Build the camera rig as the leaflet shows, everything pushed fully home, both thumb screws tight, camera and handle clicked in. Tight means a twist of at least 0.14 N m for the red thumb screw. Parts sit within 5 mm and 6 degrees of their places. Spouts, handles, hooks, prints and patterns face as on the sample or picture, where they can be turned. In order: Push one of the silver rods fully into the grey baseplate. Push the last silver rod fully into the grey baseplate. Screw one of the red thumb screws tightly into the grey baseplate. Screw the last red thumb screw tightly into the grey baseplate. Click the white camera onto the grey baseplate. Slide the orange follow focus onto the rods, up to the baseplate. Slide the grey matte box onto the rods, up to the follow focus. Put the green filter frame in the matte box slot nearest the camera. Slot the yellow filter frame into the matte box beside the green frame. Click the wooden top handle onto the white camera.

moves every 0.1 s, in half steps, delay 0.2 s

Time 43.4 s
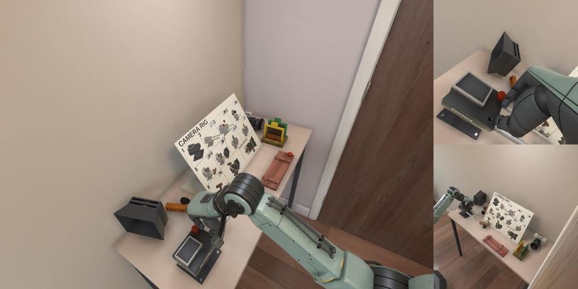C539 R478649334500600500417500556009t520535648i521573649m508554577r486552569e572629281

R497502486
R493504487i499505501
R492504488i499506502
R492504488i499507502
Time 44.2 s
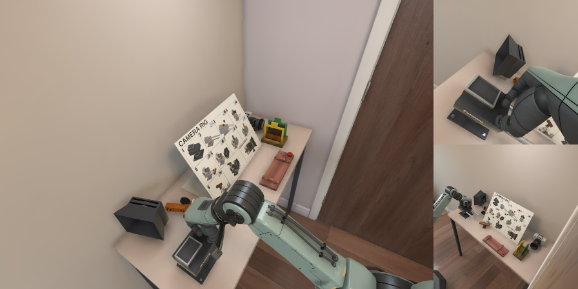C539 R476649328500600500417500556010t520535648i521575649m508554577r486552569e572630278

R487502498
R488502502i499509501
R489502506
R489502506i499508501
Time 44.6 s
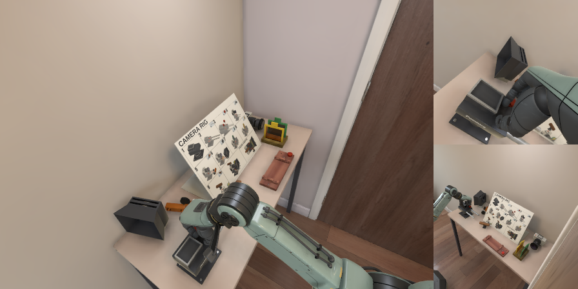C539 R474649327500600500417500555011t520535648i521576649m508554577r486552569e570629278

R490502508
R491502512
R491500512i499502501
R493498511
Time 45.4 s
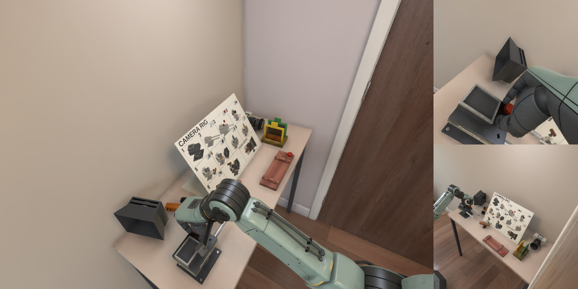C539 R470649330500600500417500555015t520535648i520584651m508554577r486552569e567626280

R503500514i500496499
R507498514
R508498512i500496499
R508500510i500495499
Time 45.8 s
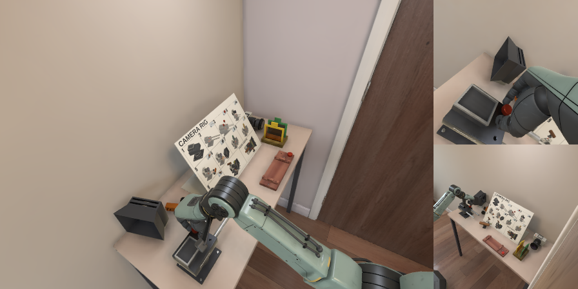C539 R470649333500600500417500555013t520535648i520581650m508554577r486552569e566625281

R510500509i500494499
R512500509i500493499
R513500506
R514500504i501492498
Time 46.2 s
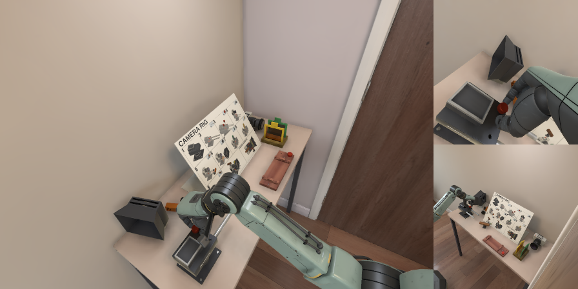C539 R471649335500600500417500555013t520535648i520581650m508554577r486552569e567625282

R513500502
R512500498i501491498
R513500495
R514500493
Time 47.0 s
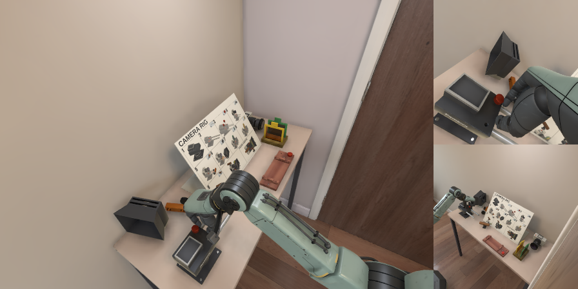C539 R476649336500600500417500556011t520535648i521576649m508554577r486552569e570627282

R505500485i500497500
R503502484i500499500
R500502483
R499502485i499503501
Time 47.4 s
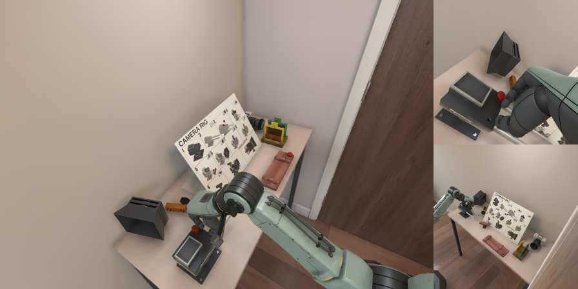C539 R478649334500600500417500556009t520535648i521572649m508554577r486552569e571629281

R497502486i499504501
R495502485i499505501
R493502486i499505501
R493502486i499506501
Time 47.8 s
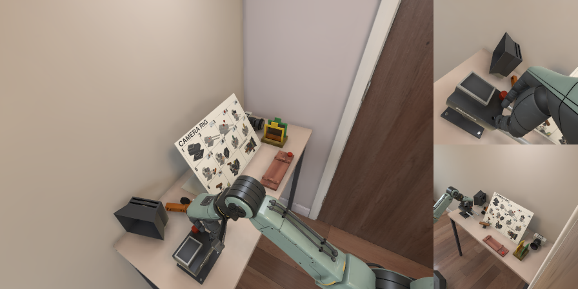C539 R478649332500600500417500556009t520535648i521573649m508554577r486552569e572630279

R492502488i499507501
R488502491i499507501
R487502492i499508501
R487502492i499509502
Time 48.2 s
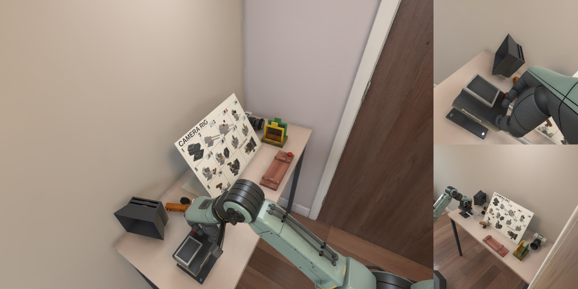C539 R477649329500600500417500556009t520535648i521574649m508554577r486552569e572630278

R487502494
R487502500i499509502
R486502503i499508501
R487502505
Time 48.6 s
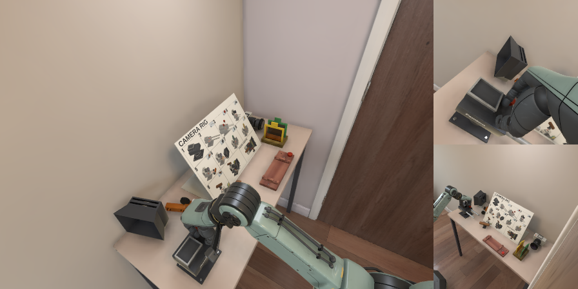C539 R475649327500600500417500555011t520535648i521576650m508554577r486552569e570629278

R487502507i498509501
R488502508
R491500510i498505501
R493498509i499504501
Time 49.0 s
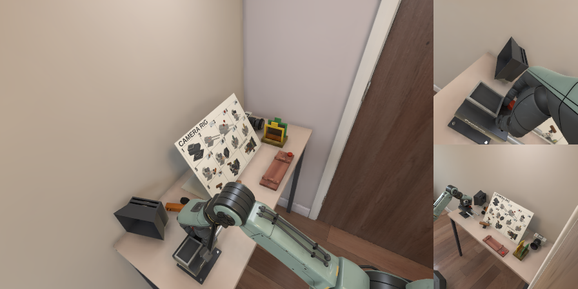C539 R472649328500600500417500555013t520535648i521580650m508554577r486552569e569628278

R493498511i499504501
R495498515
R496500514i499501500
R498500513i499499500
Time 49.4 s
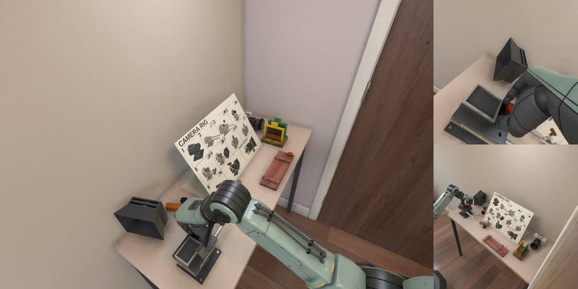C539 R470649329500600500417500555014t520535648i520583651m508554577r486552569e567627279

R500500513i500497500
R502500512i500496499
R504500511i500495499
R505500509i501495499
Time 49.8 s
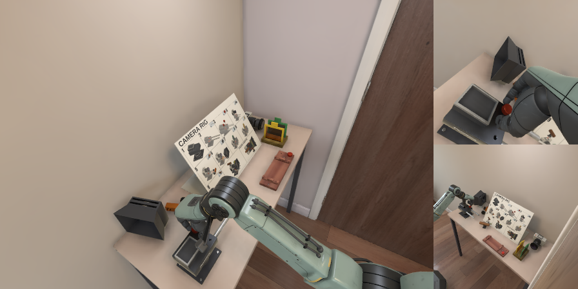C539 R470649333500600500417500555014t520535648i520583651m508554577r486552569e566626281

R507498508i501495499
R509498507i501494499
R511500507
R513500506i500493498
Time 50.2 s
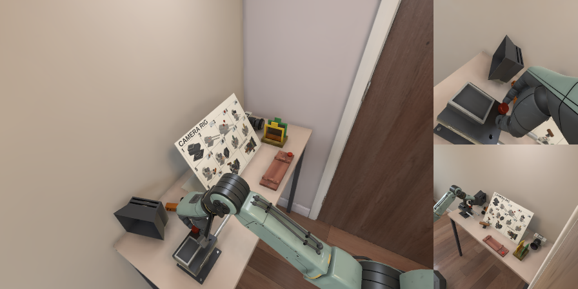C539 R471649335500600500417500555014t520535648i520582651m508554577r486552569e567625282

R512500504i501492498
R513500502i501492498
R514500497i501492498
R513500495i501492498
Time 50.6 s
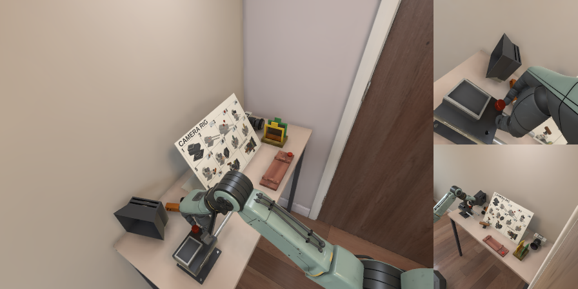C539 R473649336500600500417500556013t520535648i520580650m508554577r486552569e568626282

R513500493
R512500492i501492499
R509500488
R508500487
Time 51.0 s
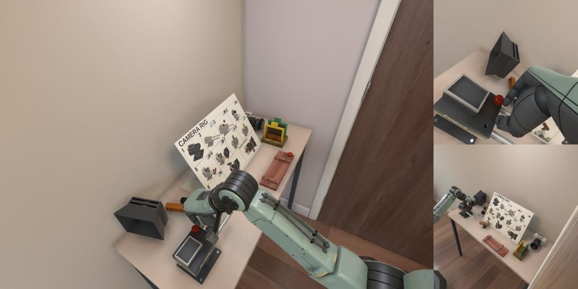C539 R476649336500600500417500556011t520535648i521577649m508554577r486552569e569627282

R506500487
R505500485i501496499
R503502484i500499499
R501502485i500501500
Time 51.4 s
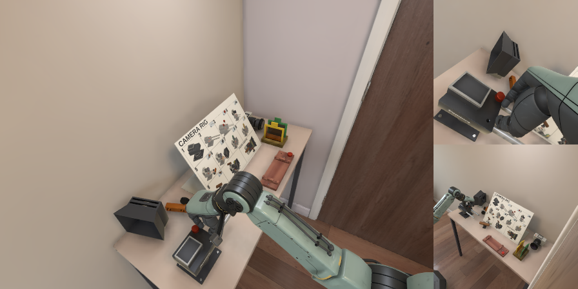C539 R477649335500600500417500556009t520535648i521573649m508554577r486552569e571628281

R500502483
R497502486i499504501
R495502487i499504501
R493502486i499505501
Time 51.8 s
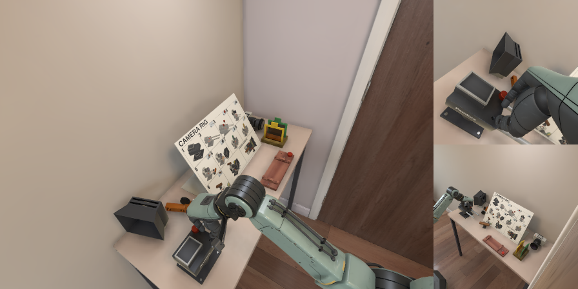C539 R478649332500600500417500556009t520535648i521573649m508554577r486552569e572630280

R493502486i499506501
R492502488i499507501
R488502491
R487502494i499508502
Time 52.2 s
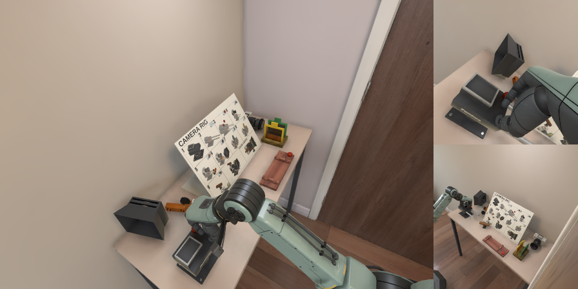C539 R477649330500600500417500556009t520535648i521574649m508554577r486552569e572630279

R487502494i499508502
R486502496i499509502
R485502499i499509502
R486502503i499509502
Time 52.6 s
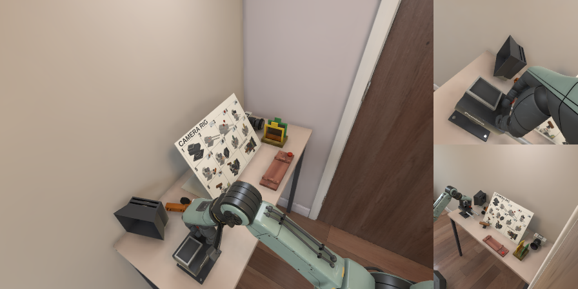C539 R475649328500600500417500555010t520535648i521575649m508554577r486552569e571629278

R489502504i499509501
R489500506
R488500508
R489500510
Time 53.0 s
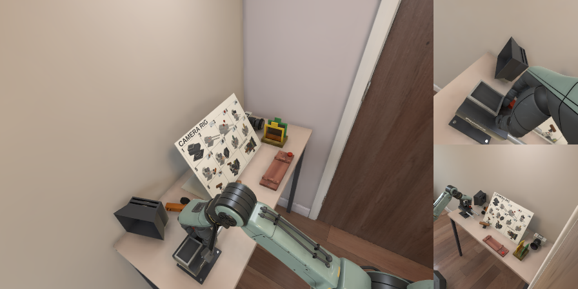C539 R473649328500600500417500555012t520535648i521580650m508554577r486552569e569628278

R491500510
Ri498502500
R499500503i499499500
Ri499497500
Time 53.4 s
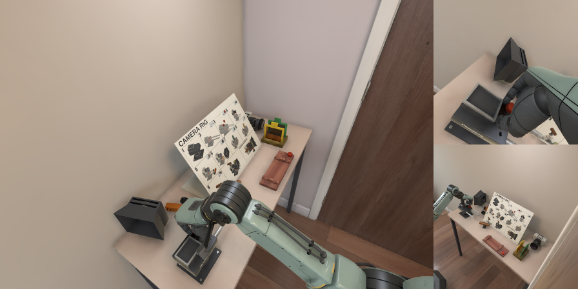C539 R470649329500600500417500555015t520535648i520584651m508554577r486552569e567627279

Ri500496500
Ri500496500
R499500498i500495499
R494500496500498500500
R496500499500484500500i500495499
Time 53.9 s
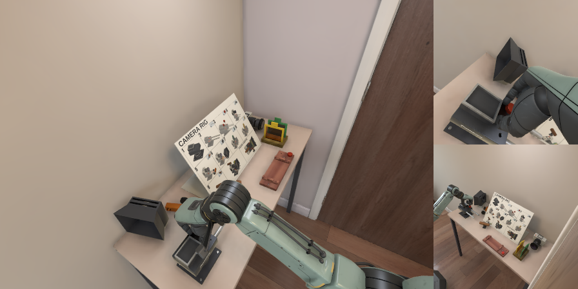C539 R470649329500600500417500555014t520535648i520582651m508554577r486552569e567627279

R499500504500464500500m500499502r500499501
R502500512500448500500t500499501i500500499m500500502r500498505
R503500514498436501500i500501500m500497505r500498507
R502498516498430501500t500499500i500502500m500499509r500498508
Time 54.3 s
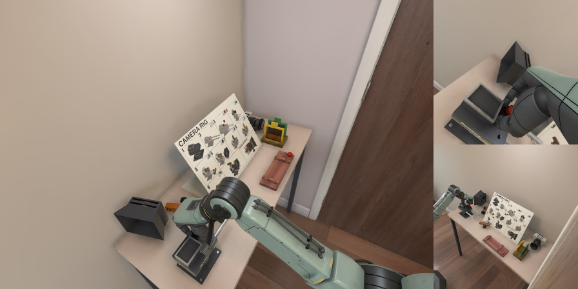C539 R469649329500600500412500547012t520535648i520578650m508554577r486551569e567626281

R498500518498428501500t500499500
R495498517499428503500r500500503
R496498514498432501500m500500503r500500502
R495498510500442500500t500502500i500499500m500500503
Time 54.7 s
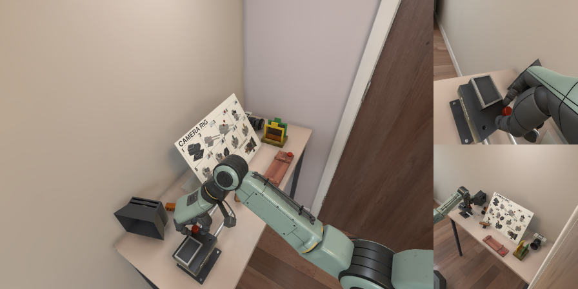C539 R470649333501600500400501492012t519534648i521579650m508552586r487548578e564620292

R498498505500466500500t500505500i500497500
hold
Rt500499500i500496500
Ri500496501
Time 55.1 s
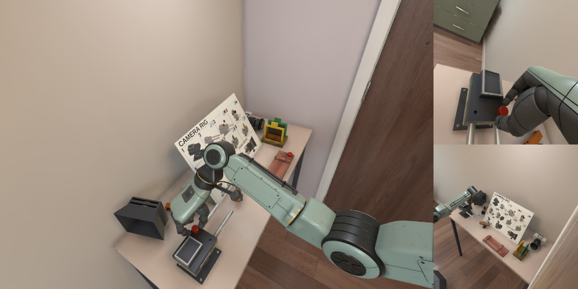C539 R469649335500600500412500453011t519535649i521578650m508552589r487548579e558609301

R498500501
Rt500502500i500499500
Rt502517496i503486495m500500498r500500498
Rt503530489i505473488m500499496r500500496
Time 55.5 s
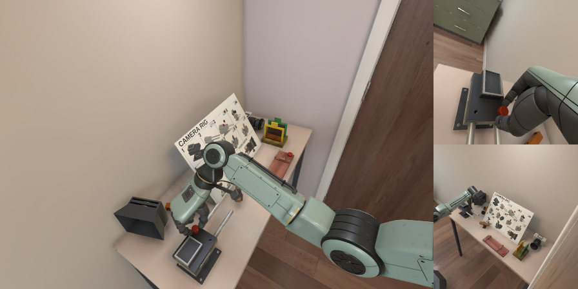C539 R469649335500600500412500453010t519534649i521575651m508552590r487548579e558608301

Rt504537485i506466484
Ri506467484m500500496r500500496
Rt504536485i506466484m500500496r500500497
Rt505536485m500500496r500500497
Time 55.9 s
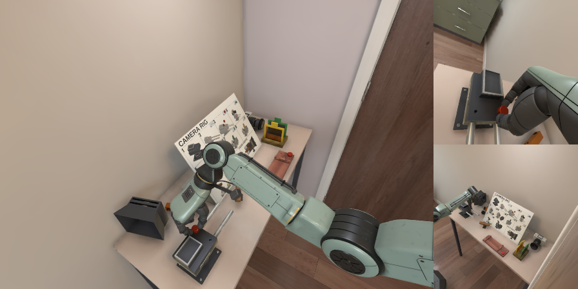C539 R469649335500600500412500453005t519538648i521572650m508551586r487548576e558608301

Ri506467484m500500496r500501497
Rt504534486i505469485m500500496r500501497
R500498500500502500500t504532488i505470487m500500496r500501497
R500498500500516500500t504531488i505471487m500501497r500501497
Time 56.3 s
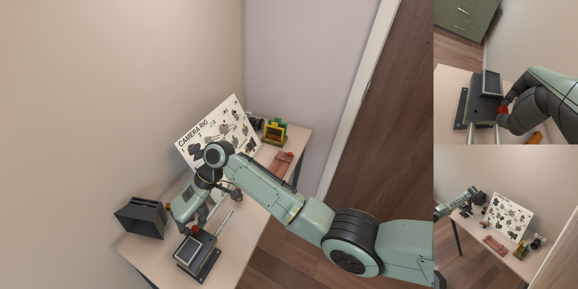C539 R469649335500600500412500453005t519538648i522572650m508552581r487549572e558608301

R500500500500532500500m500501498
R500500500501546502500t504530489i504472488m500502498r500501498
R499500498500558500500
R499500498500562500500t507529489r500501499
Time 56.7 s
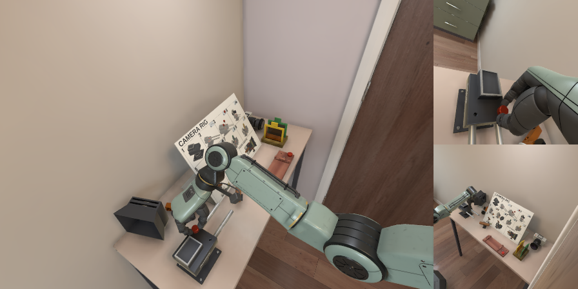C539 R469649335500600500407500464006t518538648i524572650m508553577r487550568e560612299

R499500498502562499500t509529490
R499500498502562499500t511528490i497475488
R499498498500562500500t513527490i497476489
R498498501502564499500t514527491i499477490
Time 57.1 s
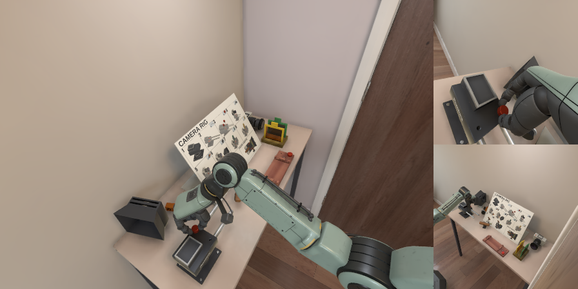C539 R469649335500600500400500510004t514539648i529571650m508554576r486551567e565621290

R501500502502564499500t513520494i502484494
R501500502502562499500t513523493i501481493
R501498502502558499500t513525492i503478492
R501498502502540499500t512530489i504473489
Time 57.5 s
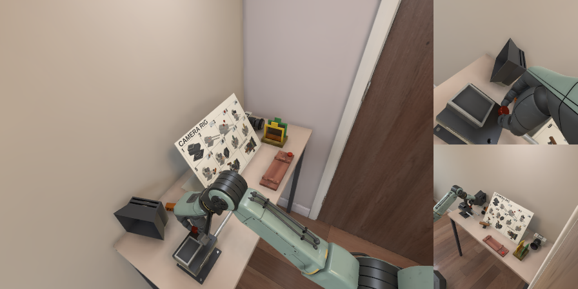C539 R469649335500600499417500555006t515538648i522573650m508554576r486551567e565624282

R503498501500520500500t510531488i505472488
R503498501500514500500
R503498501500512500500
R500498500500512500500
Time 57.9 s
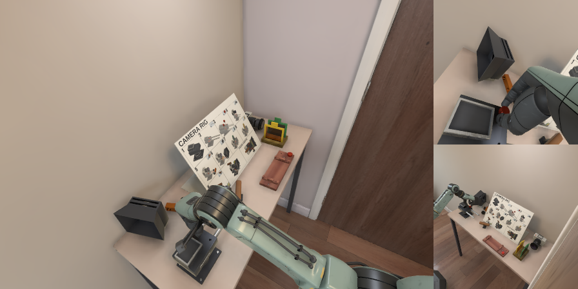C539 R468649335500600500437500578006t519538648i521573650m509554576r486551567e563624279

R498498501502510499500i501471487
R498498501502506499500
hold
hold
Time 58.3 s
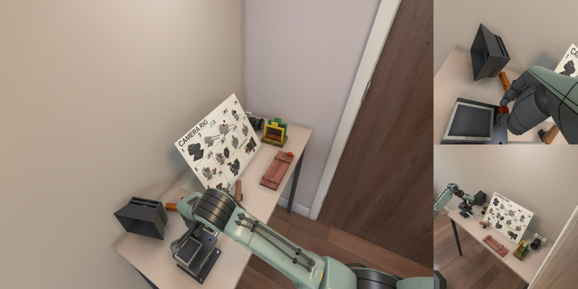C539 R469649335500600500444500583005t520539648i526572650m509554576r486551567e562624278

Rt507522493i500480492
Rt502506498i499494498
Rt500499500i501500500
Ri501501500
Rt501500500
Rt501500500i500501500
